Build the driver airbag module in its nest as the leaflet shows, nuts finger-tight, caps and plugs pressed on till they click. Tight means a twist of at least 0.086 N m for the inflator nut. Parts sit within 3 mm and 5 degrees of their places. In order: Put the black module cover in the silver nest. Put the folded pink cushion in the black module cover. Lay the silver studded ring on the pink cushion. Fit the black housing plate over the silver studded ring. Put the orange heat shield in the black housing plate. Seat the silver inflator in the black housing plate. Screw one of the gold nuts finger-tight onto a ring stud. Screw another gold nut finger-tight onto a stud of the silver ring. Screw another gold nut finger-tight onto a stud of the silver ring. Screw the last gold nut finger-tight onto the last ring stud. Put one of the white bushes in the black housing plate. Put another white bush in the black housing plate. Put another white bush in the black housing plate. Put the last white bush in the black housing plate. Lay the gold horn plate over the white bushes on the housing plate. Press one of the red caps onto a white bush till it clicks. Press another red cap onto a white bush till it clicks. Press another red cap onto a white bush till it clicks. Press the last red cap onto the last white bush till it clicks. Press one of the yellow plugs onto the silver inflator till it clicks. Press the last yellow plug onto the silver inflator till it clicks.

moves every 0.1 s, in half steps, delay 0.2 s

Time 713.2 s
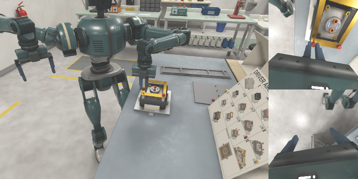C534 R393594417500600500578500562110e332547460 L511622432500600500598500478014e564569486

L501514498
L501518498
L501516498
L498514499
L498512499
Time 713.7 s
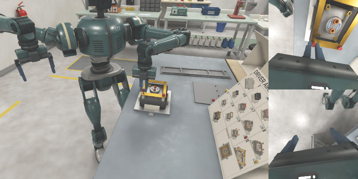C534 R393594417500600500578500562110e332547460 L512624432500600500598500478014e564570486

L500512500
L500510500
L500506500
hold
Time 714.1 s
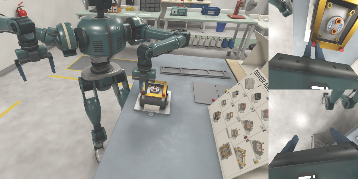C534 R393594417500600500578500562110e332547460 L512627432500600500598500478014e564571485

hold
L500510500
L500514500
L500516500
L500518500
L500520500
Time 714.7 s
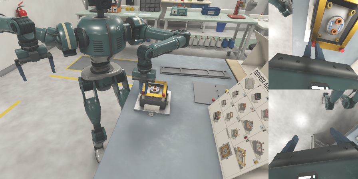C534 R393594417500600500578500562110e332547460 L512627432500600500598500478014e564572485

L500518500
L500512500
L500506500
L500500500
L497496500
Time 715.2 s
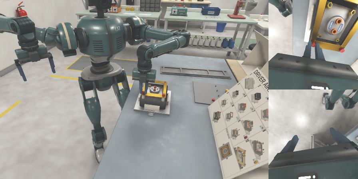C534 R393594417500600500578500562110e332547460 L512627432500600500598500478014e564572485

hold
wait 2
L500496500500500500510
hold
L500498500
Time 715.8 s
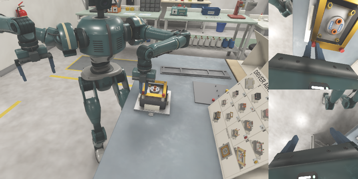C534 R393594417500600500578500562110e332547460 L511627432500600500598500478014e564572485

hold
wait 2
L500482500
L502462501500498500503
L508440503500494500500
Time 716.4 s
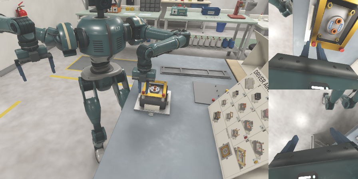C534 R393594417500600500578500562110e332547460 L511627432500600500598500478024e564571485

L519434504500484500500
L546456508502464501500
L574486510502444501500
L596512513500428500500
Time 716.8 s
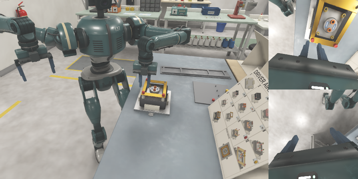C534 R393594417500600500578500562110e332547460 L513616432500600500599500483027e565566487

L606522516500418500500e537504565
L612526518500414500500
L613526516500412500500
L612526518500412500500
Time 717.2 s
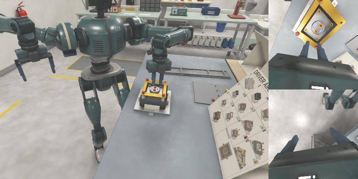C534 R393594417500600500578500562110e332547460 L531616435500600500595500531027e572566498

L615526517500412500500
L615526517500412500500
L613526516500412500500
L612526518500412500500
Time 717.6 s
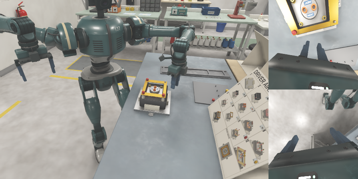C534 R393594417500600500578500562110e332547460 L555622438500600500557500582027e577569510

L612524518500412500500
L613526516500412500500e503504517
L613526516500414500500
L611524516500416500500
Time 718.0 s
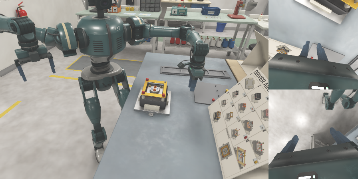C534 R393594417500600500578500562110e332547460 L579627442500600500496500600027e579572517

L605524515500418500500
L590522511500428500500
L571524510500444500500
L545536505498464499500
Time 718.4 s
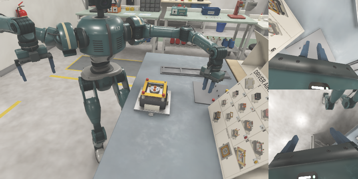C534 R393594417500600500578500562110e332547460 L602632445499600500439499579027e579573517

L526550501500480497500
L510554500
L501548498
L498538499500500500500
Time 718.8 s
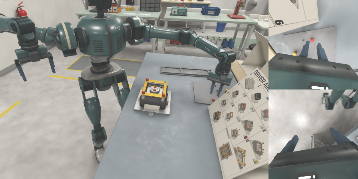C534 R393594417500600500578500562110e332547460 L613640447500600500418500557027e578577513

L500528500
L500516500
hold
hold
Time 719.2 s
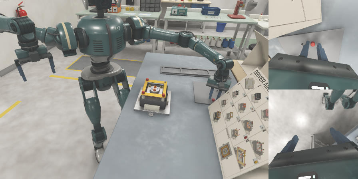C534 R393594417500600500578500562110e332547460 L614648447500600500418500557027e578580512

hold
hold
L500500500500500500473
hold
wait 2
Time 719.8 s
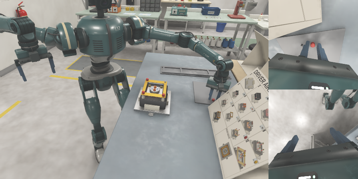C534 R393594417500600500578500562110e332547460 L613649447500600500418500557026e578581512

hold
hold
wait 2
L500482500
L498462499
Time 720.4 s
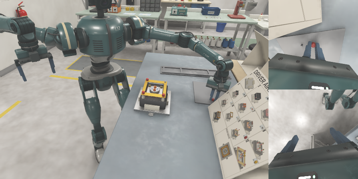C534 R393594417500600500578500562110e332547460 L613649447500600500418500557014e578581512

L489440502
L474432506500502500500
L450438512500504500500
L425456516500504500500
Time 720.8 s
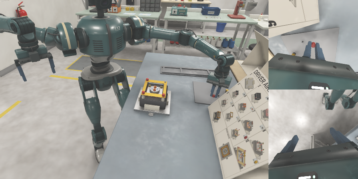C534 R393594417500600500578500562110e332547460 L612640447500600500418500557014e578578513

L401466519500506500500e510482551
L384468523502506501500e506482548
L376468523502506501500e502486538
L375470525502506501500e502490526
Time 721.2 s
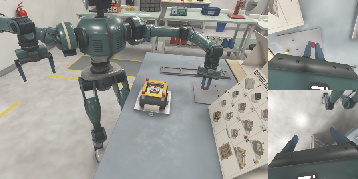C534 R393594417500600500578500562110e332546460 L595630450501600499420501560014e580573523

L375468525500508503500e500490517
L378468524500508503500
L382470522502506501500
L389472520502506501500
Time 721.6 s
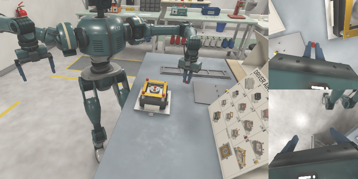C534 R393594417500600500578500562110e332547460 L569624456501600499423501564014e581570530

L405484517
L430498512500504503500
L459512506
L482520502
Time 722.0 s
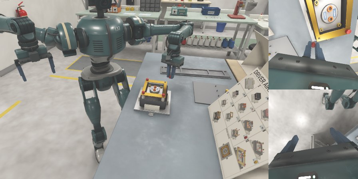C534 R393594417500600500578500562110e332547460 L548619460500600500425500566014e581569528

L494516501
L500506500
hold
hold
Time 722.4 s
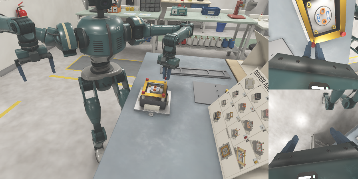C534 R393594417500600500578500562110e332547460 L544622460499600500426500567014e580570526

hold
L498508499
L498514499
L497516500
L499514502
L500514500
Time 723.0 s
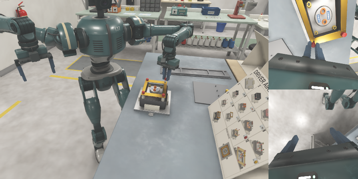C534 R393594417500600500578500562110e332547460 L544623460500600500426500567014e581570526

L501514498
L501512498
L500508500
L500506500
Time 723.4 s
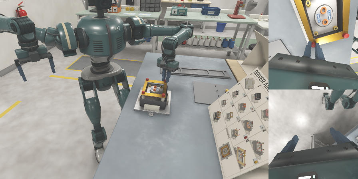C534 R393594417500600500578500562110e332547460 L544626460499600500426499567014e581571526

hold
hold
L500510500
L500514500
L500516500
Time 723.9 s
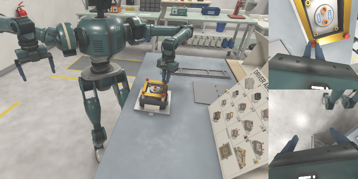C534 R393594417500600500578500562110e332547460 L544627460500600500426500567014e581572526

L501518498
L501520498
L500518500
L500512500
L502506501
L502500501e498490499
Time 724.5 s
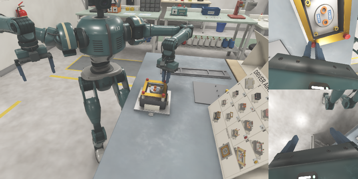C534 R393594417500600500578500562110e332547460 L544627460500600499426500567014e581572526

L503496500e500492500
Le500494500
hold
L500496500
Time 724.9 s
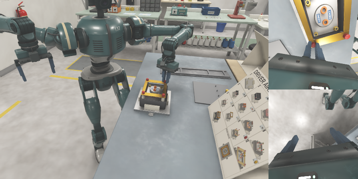C534 R393594417500600500578500562110e332547460 L544627460499600500426499567014e581571526

hold
L500496500501500498510
hold
L500498500500500500500
hold
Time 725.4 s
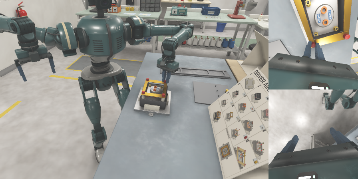C534 R393594417500600500578500562110e332546460 L544627460499600500426500567014e581571526

hold
L499500502
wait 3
L500486500
L503472502500498500500
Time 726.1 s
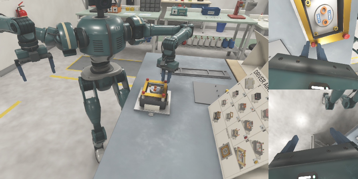C534 R393594417500600500578500562110e332546460 L544627460500600500426500567024e581570526

L515460513500492500500
L528460527500484500500
L543474543500476500500
L557492555500468500500
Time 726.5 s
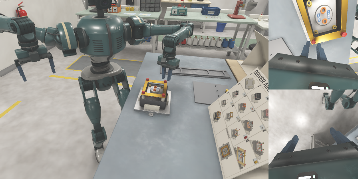C534 R393594417500600500578500562110e332546460 L545622461500600500424500566024e581569528

L569502565500462500500
L573506570500458500500
L565506565500462500500
L552504551501470498500
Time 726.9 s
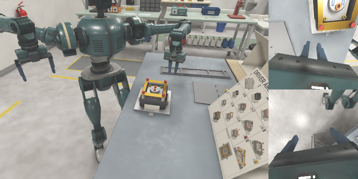C534 R393594417500600500578500562110e332546460 L556619472500600500412500548024e580570543

L535502534501480498500
L522502520502488501500
L510502510502494501500
hold
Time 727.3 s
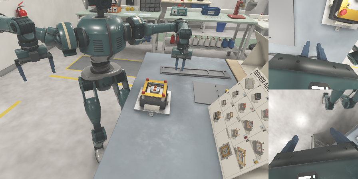C534 R393594417500600500578500562110e332546460 L567619483500600499404500527024e577572557

hold
hold
B499500495
B495501482
B490502464
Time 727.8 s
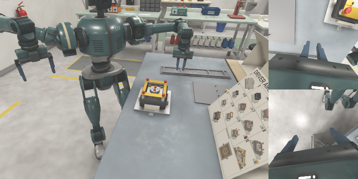C534 R393594417500600500578500562110e332546460 L569620484500600500403500524024e577572559

B486502448
B484502439
B484502437
B485502444
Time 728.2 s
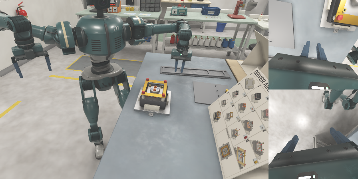C534 R383594425500600500583500555110e326546474 L564620477500600500406500533024e579572550

B489502458
B494501476
B498502488
B497505482
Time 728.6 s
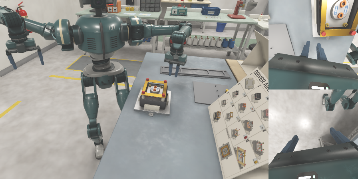C534 R367594443500600500591500541110e319546500 L554619464500600500412500548024e580572534

B495509465
B492513448
B491516439
B490517437
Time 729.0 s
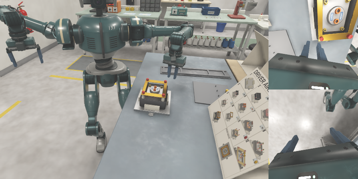C534 R364594450500600500594500535110e319546510 L551620459500600500415500553024e582572527

B491515444
B493511458
B496506477
hold
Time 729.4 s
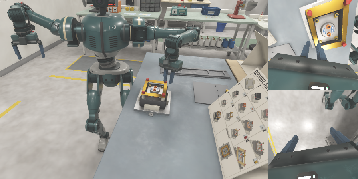C534 R357594470500600500598500518110e324546536 L544620447500600500426500567024e586572509

hold
hold
hold
hold
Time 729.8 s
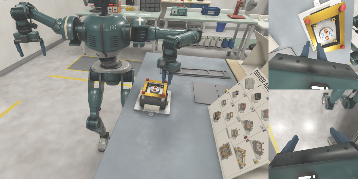C534 R356594475500600500599500514110e325546543 L542620444500600500429500570024e586572504

L518502505500500500503
L540506509
L573510517500502500500
L603512523500504500500
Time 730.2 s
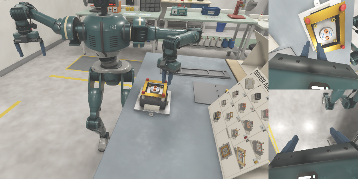C534 R356594475500600500599500514110e325546542 L542620444500600500429500570024e586572506

L621514529
L626516529500504500500
L626516529
L626514529500504497500e496504548
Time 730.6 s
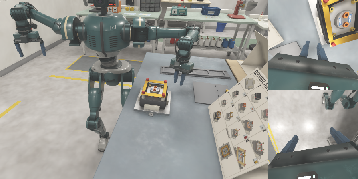C534 R356594475500600500599500514110e325546542 L563622449499600500430499571027e588573520

L627514531e496506537
L627516531500504500500e497506525
L626516529e499502512
L627516528500504500500
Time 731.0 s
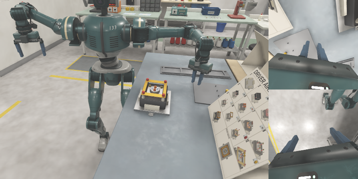C534 R356594475500600500599500514110e325547542 L589625455500600500432500573027e587574530

L625518527
L624518528500504497500
L618516527500504497500
L606516523
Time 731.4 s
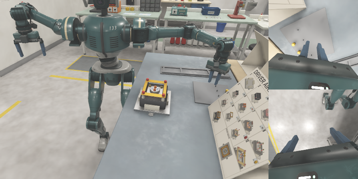C534 R356594475500600500599500514110e325547542 L616629461499600500433499574027e587574531

L585524515498502499500
L561532511
L534532504501502498500
L512528501
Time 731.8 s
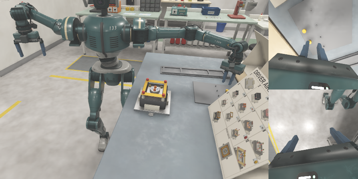C534 R356594475500600500599500514110e325547542 L638633467499600500435500576027e588574523

L500518497
hold
hold
hold
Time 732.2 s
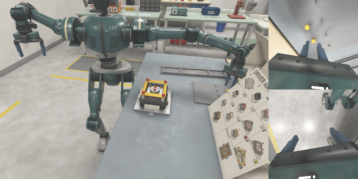C534 R356594475500600500599500514110e325547542 L642638468500600500435500576027e588574518

L501500498
hold
hold
hold
L499512502
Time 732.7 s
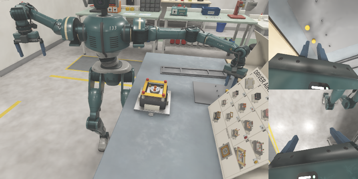C534 R356594475500600500599500514110e325547542 L642638467500600500435500576027e588574518

L500522503
L500530503
L500532500
L500528500
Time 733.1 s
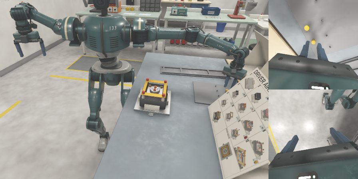C534 R356594475500600500599500514110e325547542 L642641468500600500435500576027e588574518

L500520500
L500510500
hold
hold
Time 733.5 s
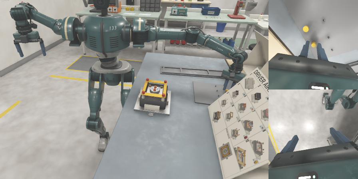C534 R356594475500600500599500514110e325547542 L642646468500600500435500576027e588575517

hold
hold
L500500500500500500473
hold
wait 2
